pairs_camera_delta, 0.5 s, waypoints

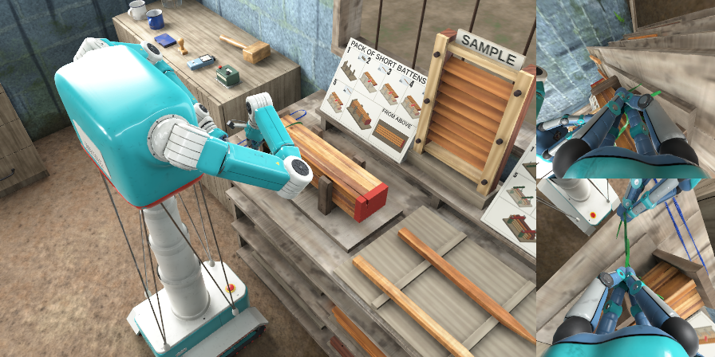R -44 -113 1677, -8 54 84, 73 -54 42, 0, tips 0 -6 126, 5 0 127, 0 7 128, -5 0 127. L -128 -72 1753, 63 76 -15, -52 56 65, 0, tips 0 1 123, 7 0 128, 0 -6 127, -7 0 128. Base. Camera 2093, -6 -70 -71

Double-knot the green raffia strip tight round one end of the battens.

R: position x=+0 y=+0 z=+0 thumb thumb_x=+0 thumb_y=+20 thumb_z=-12 index index_x=-29 index_y=+0 index_z=-18 middle middle_x=+0 middle_y=-29 middle_z=-18 ring ring_x=+30 ring_y=+0 ring_z=-19 | L: position x=+11 y=-21 z=-1 rotation rx=+13.2 ry=+29.4 rz=-8.8 thumb thumb_x=+0 thumb_y=-14 thumb_z=-9 index index_x=-30 index_y=+0 index_z=-18 middle middle_x=+0 middle_y=+28 middle_z=-18 ring ring_x=+31 ring_y=+0 ring_z=-18
